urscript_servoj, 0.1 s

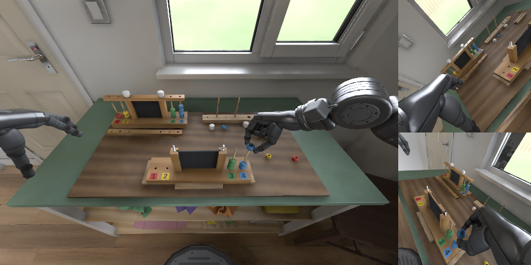R joints 95 68 -71 126 95 -61 35, 416 -154 166, -18 31 -93, 86 51 0, 9, tips 16 29 124, 16 62 125, 7 44 65, -10 42 58, -22 41 52. L joints 112 93 -69 133 97 -82 27, 355 333 223, 0 0 -100, -97 26 0, 96, tips 15 12 123, 21 -106 124, 4 -106 125, -13 -107 122, -28 -104 102. Torso joints 185. Base. Head 0 37. Camera 158 0 488, 69 0 -72, 0 -100 0
servoj([1.6541, 1.1830, -1.2391, 2.1933, 1.6634, -1.0710, 0.6183]) # right
rq_move(231) # right
set_thumb([0.016, 0.029, 0.124]) # right
set_index([0.016, 0.062, 0.125]) # right
set_middle([0.007, 0.044, 0.065]) # right
set_ring([-0.010, 0.042, 0.058]) # right
set_little([-0.022, 0.041, 0.052]) # right
servoj([1.9616, 1.6318, -1.2023, 2.3207, 1.6868, -1.4361, 0.4733]) # left
rq_move(0) # left
set_thumb([0.015, 0.012, 0.123]) # left
set_index([0.021, -0.106, 0.124]) # left
set_middle([0.004, -0.106, 0.125]) # left
set_ring([-0.013, -0.107, 0.122]) # left
set_little([-0.028, -0.104, 0.102]) # left
set_torso([0.185])
set_base([0.000, 0.000, 0.0000])
set_head([-0.0009, 0.6472])

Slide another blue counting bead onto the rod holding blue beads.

servoj([1.6108, 1.1911, -1.2577, 2.2049, 1.6210, -1.0303, 0.6138]) # right
rq_move(255) # right
set_thumb([0.016, 0.036, 0.123]) # right
set_index([0.016, 0.057, 0.124]) # right
set_ring([-0.011, 0.042, 0.057]) # right
set_little([-0.021, 0.041, 0.052]) # right
